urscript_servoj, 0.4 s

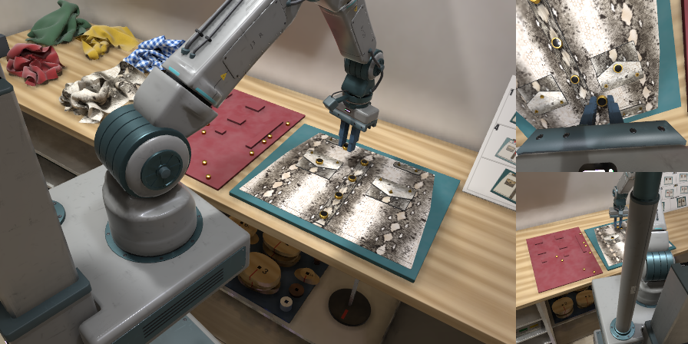R joints 7 48 6 92 -7 40 8, 619 -27 82, 0 0 -100, 9 100 0, 19. Torso joints 522. Base. Camera -211 -485 712, 58 53 -62, 70 -72 4
servoj([0.1268, 0.8351, 0.1118, 1.6136, -0.1250, 0.7022, 0.1338])
rq_move(211)
set_torso([0.522])
set_base([0.000, 0.000, 0.0000])

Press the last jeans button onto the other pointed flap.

servoj([0.3468, 0.8694, 0.1799, 1.5805, -0.2064, 0.7103, -0.2278])
rq_move(255)
set_base([0.000, 0.000, -0.0001])
